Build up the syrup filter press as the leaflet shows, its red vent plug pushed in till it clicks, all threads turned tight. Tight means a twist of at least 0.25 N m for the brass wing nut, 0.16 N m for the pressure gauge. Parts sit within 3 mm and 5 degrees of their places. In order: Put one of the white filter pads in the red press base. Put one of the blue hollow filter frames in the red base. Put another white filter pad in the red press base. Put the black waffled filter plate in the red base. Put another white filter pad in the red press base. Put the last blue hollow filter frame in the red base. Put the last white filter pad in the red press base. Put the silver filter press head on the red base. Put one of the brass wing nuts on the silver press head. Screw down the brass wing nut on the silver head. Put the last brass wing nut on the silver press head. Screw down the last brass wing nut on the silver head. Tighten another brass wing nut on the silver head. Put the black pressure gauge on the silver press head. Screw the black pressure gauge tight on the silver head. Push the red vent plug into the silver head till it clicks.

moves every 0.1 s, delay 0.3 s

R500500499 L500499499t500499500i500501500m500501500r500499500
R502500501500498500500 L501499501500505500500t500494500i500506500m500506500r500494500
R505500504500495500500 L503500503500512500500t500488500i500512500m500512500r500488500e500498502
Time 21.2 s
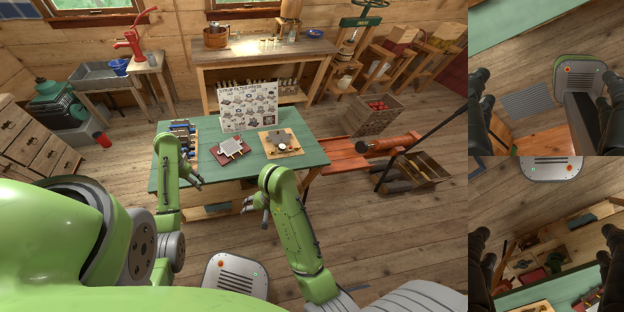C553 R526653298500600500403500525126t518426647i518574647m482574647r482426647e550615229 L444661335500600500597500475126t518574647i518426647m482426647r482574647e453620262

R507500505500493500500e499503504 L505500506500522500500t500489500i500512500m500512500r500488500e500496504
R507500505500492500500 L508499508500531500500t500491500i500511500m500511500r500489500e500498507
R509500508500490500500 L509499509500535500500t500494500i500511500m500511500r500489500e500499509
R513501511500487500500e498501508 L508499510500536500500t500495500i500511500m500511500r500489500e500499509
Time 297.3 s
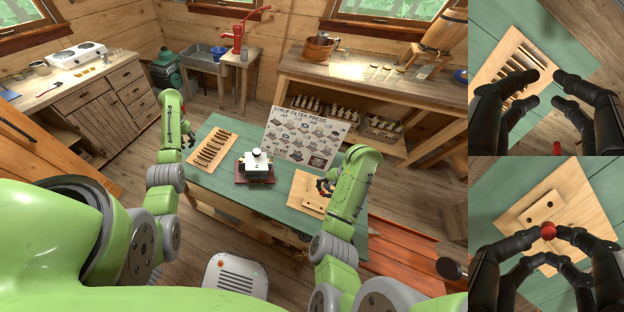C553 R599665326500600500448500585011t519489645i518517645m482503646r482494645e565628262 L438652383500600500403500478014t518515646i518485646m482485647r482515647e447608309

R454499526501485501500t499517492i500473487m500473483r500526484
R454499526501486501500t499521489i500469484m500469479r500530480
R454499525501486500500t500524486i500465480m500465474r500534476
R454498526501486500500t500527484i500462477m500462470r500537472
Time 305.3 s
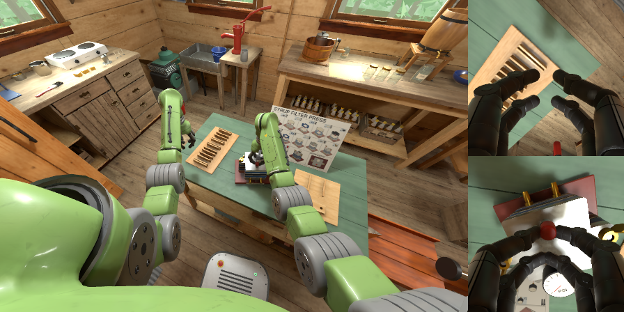C553 R530667368499600500404500527011t519489645i518516645m482503645r482494645e541616293 L438652383500600500403500478014t518515646i518485646m482485647r482515647e447608309

R502503498
R502502499
R503501498
hold
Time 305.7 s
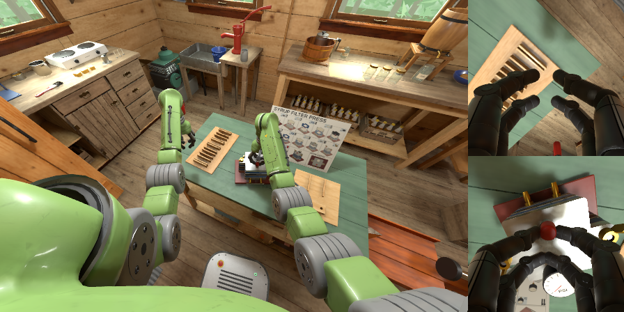C553 R530667368499600500404499527011t519489645i518516645m482503645r482494645e541616292 L439652383500600500403500478014t518515646i518485646m482485647r482515647e447608309

hold
R502500498
hold
R501499498
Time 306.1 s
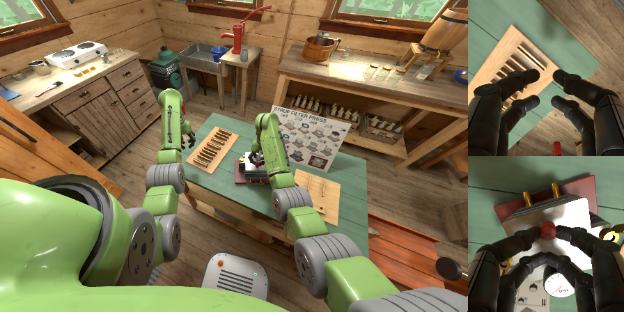C553 R530667368499600500404499527011t519489645i518517645m482503645r482494645e541616292 L439652383500600500403500478014t518515646i518485646m482485647r482515647e447608308

R499499498
R498500499t500527484i500459474m500460466r500540469
R499501499t500521489i500466482m500466475r500533478
R500502499t500516492i500473487m500471481r500527484
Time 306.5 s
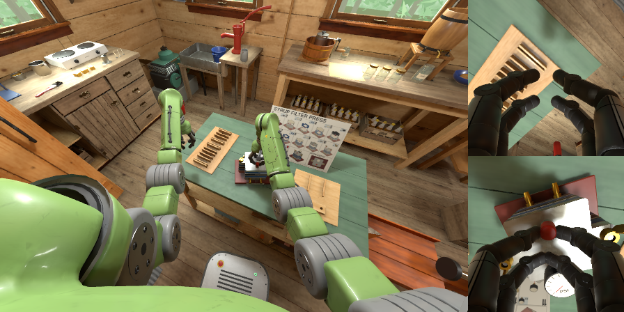C553 R530667367500600500404500527011t519489645i518516645m482503645r482494645e541616291 L438652383500600500403500478014t518515646i518485646m482485647r482515647e447608308

R501502498t500520490i500469483m500468477r500531480
R501503498t500524487i500465479m500464472r500535475
R501502498t500527485i500461476m500462470r500539471
R500501499t500529483i500459474m500460467r500540468
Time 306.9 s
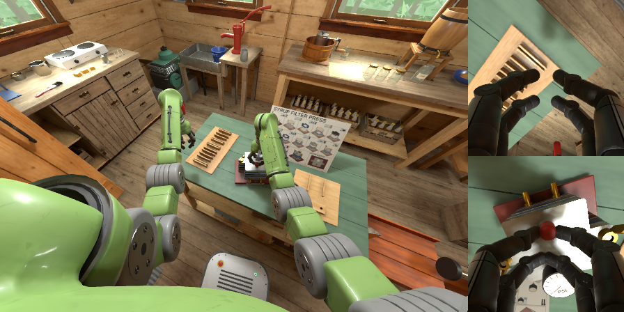C553 R530667368500600500404500527012t519489645i518516645m482503646r482494646e541616292 L438652383500600500403500478014t518515646i518485646m482485647r482515647e447608308

hold
R500500499i500460474
R499499499
R500500500
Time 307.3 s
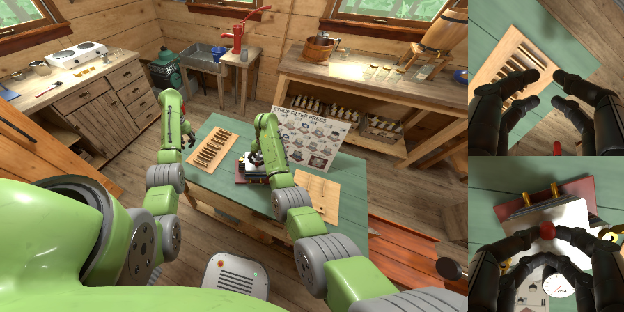C553 R530667368500600500404500527011t519489645i518516645m482503645r482494645e540616292 L438652383500600500403500478014t518515646i518485646m482485647r482515647e447608308

R501499501t500525486i500464479m500463472r500536474
R502499501t500522489i500468483m500467477r500533478
R502500500t500525486i500464479m500463472r500536474
R502501500t500528483i500460474m500460467r500540469
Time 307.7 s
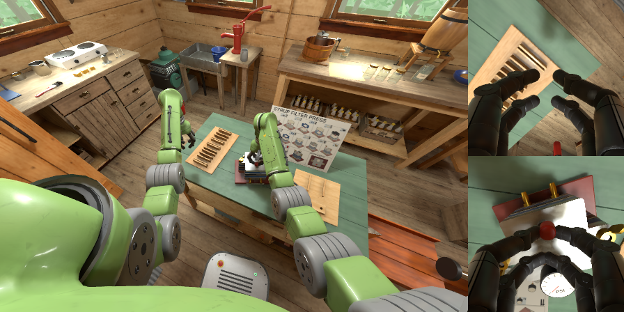C553 R529667368500600500404500527011t519489645i518516645m482503645r482494645e540616292 L438652383500600500403500478014t518515646i518485646m482485647r482515647e447608308

R502502500
R501502499
R501503498
hold
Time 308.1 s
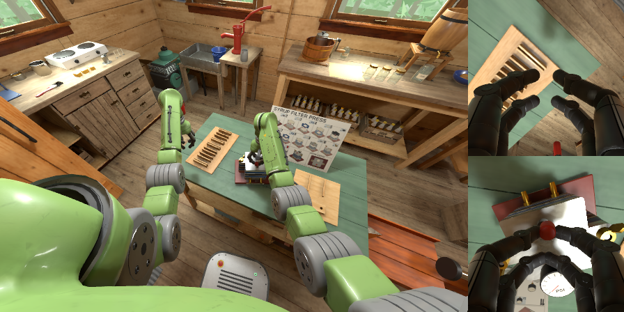C553 R529667369500600500404500527011t519489645i518516645m482503645r482494645e540616293 L438652383500600500403500478014t518515646i518485646m482485647r482515647e447608309

R501504499
R501504498
R502503498
R502503498
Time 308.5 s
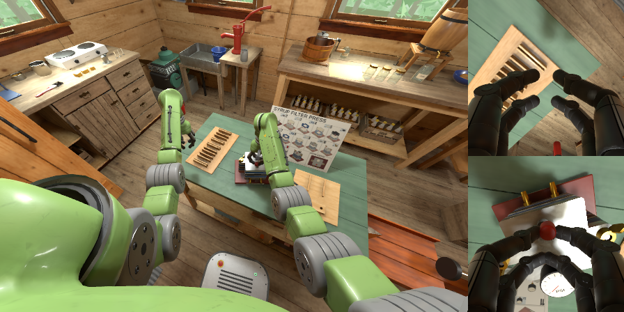C553 R529667368500600500404500527011t519489645i518516645m482503645r482494645e540616293 L438652383500600500403500478014t518515646i518485646m482485647r482515647e447608309

hold
R502502499t499528484m500459466
R503501499
R503501498
R502502498
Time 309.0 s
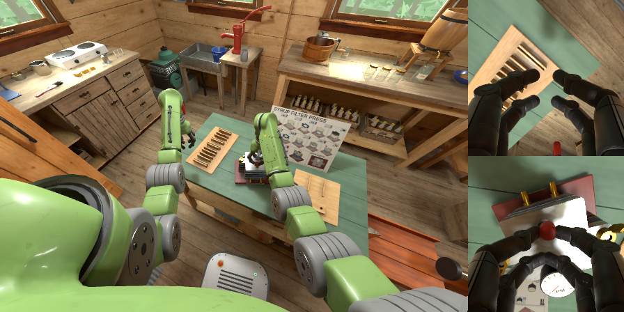C553 R529667368499600500404499527011t519489645i518516645m482503645r482494645e541616292 L438652383500600500403500478014t518515646i518485646m482485647r482515647e447608309

R502503498
hold
R502503498
R503502499
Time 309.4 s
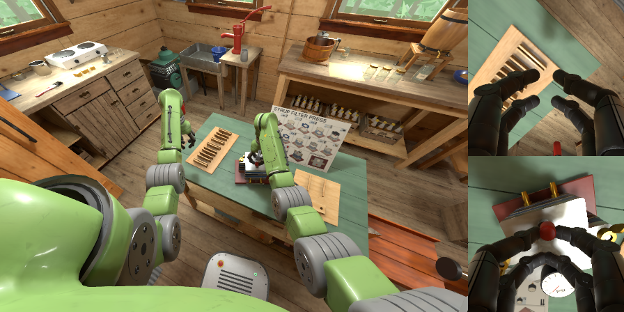C553 R530667368499600500404499527011t518489645i518516645m482503645r482494645e541616292 L439652383500600500403500478014t518515646i518485646m482485647r482515647e447608308

R504502500
R505502500
R506500500
R504500499
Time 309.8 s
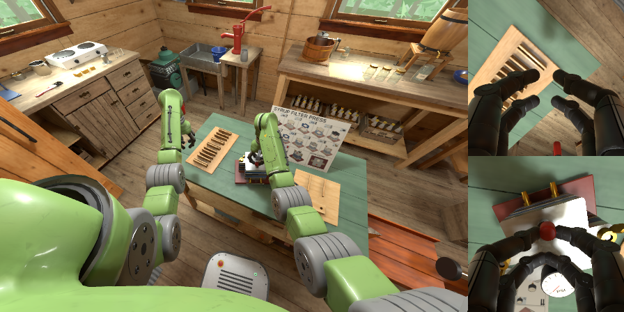C553 R530667368499600500404499527011t518489645i518516645m482503645r482494645e541616292 L439652383500600500403500478014t518515646i518485646m482485647r482515647e447608309

R501501499
R501502499
R502503498t501528484i499460475m500459465
hold
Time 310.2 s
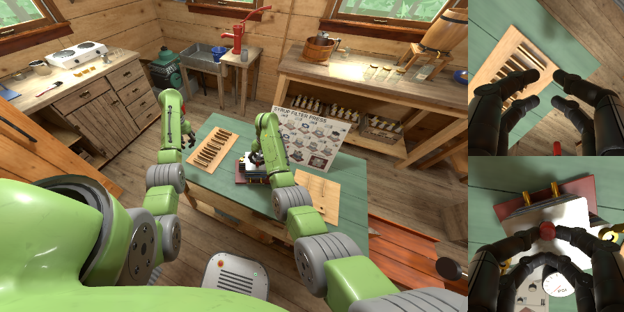C553 R530667368500600500404500527011t518489645i518516645m482503645r482494645e541616292 L439652383500600500403500478014t518515646i518485646m482485647r482515647e448608309

hold
R503502499
R505502499
R506501498
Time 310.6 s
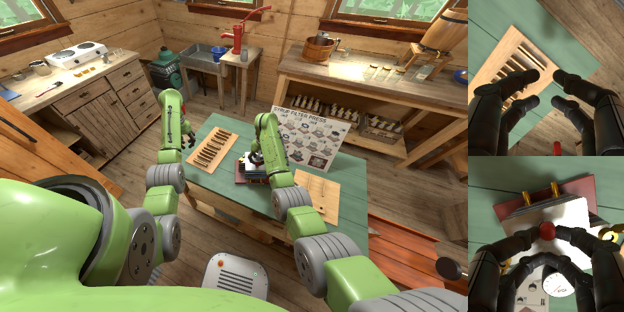C553 R530667368500600500404500527011t518489645i518516645m482503645r482494645e541616292 L439652383500600500403500478014t518515646i518485646m482485647r482515647e447608309

R504500498
R501501499
R500502499
hold
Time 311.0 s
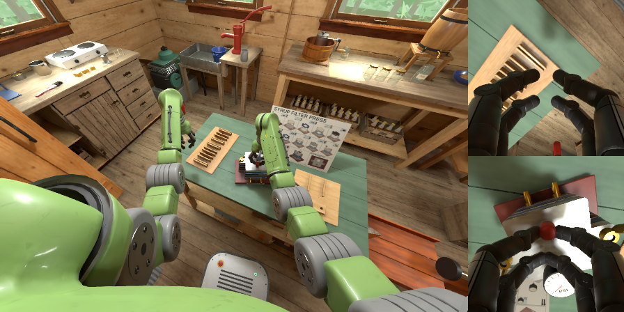C553 R531667368499600500404500527011t519489645i518516645m482503645r482494645e541616292 L439652383500600500403500478014t518515646i518485646m482485647r482515647e448608309

R501503499
hold
R502502498m500459464
R501501498
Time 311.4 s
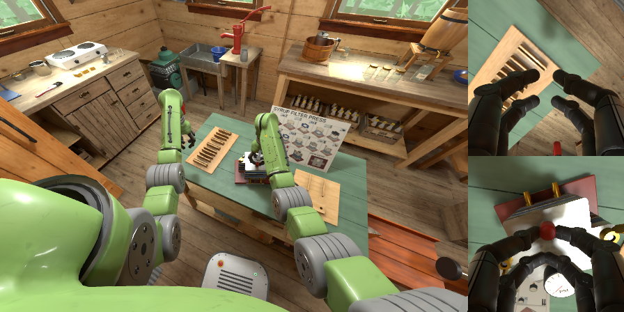C553 R530667368500600500404500527011t519489645i518516645m482503645r482494645e541616292 L438652383500600500403500478014t518515646i518485646m482485647r482515647e447608309

hold
R501503498
hold
R501504498
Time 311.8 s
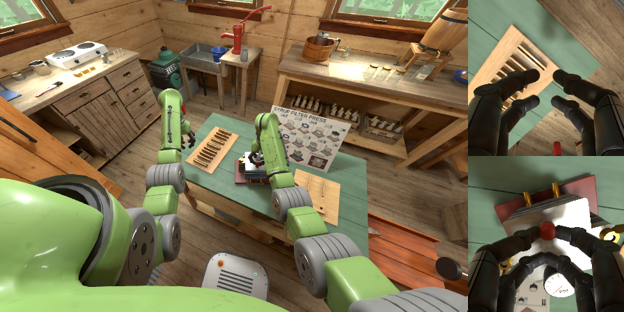C553 R530667368500600500404500527011t519489645i518516645m482503645r482494645e541616292 L438652383500600500403500478014t518515646i518485646m482485647r482515647e447608309

R501503498
R502502497
R501502497
R501501497
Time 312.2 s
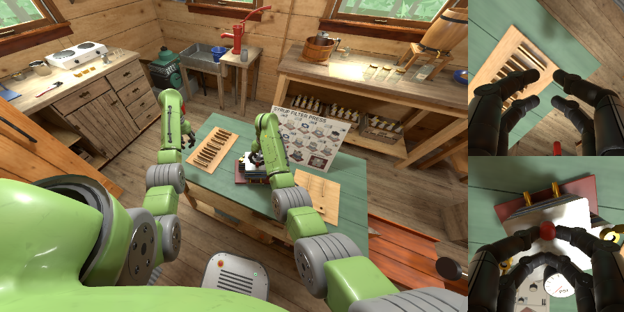C553 R530667368500600500404500527011t519489645i518516645m482503645r482494645e541616292 L438652383500600500403500478014t518515646i518485646m482485647r482515647e447608309

R500500496
R500501496
R500500497i499460475m500460468
R499499498
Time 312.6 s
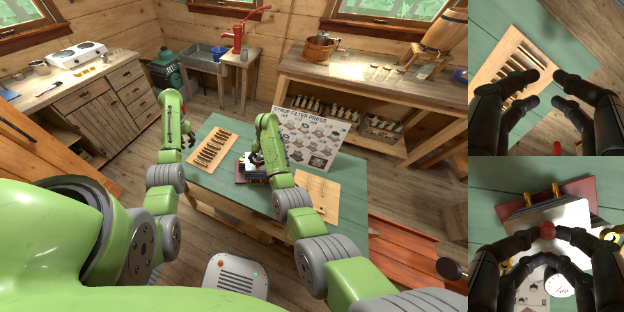C553 R530667367500600500404500527011t519489645i518516645m482503645r482494645e541617291 L438652383500600500403500478014t518515646i518485646m482485647r482515647e447608308

R498500498t500527484i499460475m500461468
R499502499t500522489i499468483m500467477r500533478
Rt500515493i499476489m500474484r500525485
R502502499i499476489m500475484
